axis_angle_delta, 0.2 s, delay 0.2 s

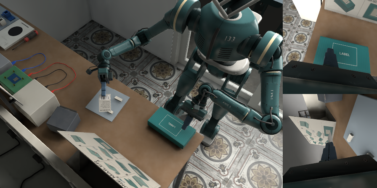R 564 -334 114, 72 61 -33, -24 -22 -94, 0. L 448 84 77, 67 -1 -75, -2 -100 0, 0. Base. Camera 1018 303 1193, -44 -37 -82, -63 78 -2

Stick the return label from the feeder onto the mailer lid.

right position: -4.0 10.6 -0.7; rotation: 0.00 0.00 1.00 19.1; gripper: 0.0
left position: 0.0 0.0 0.0
base: 0.0 0.0 0.0
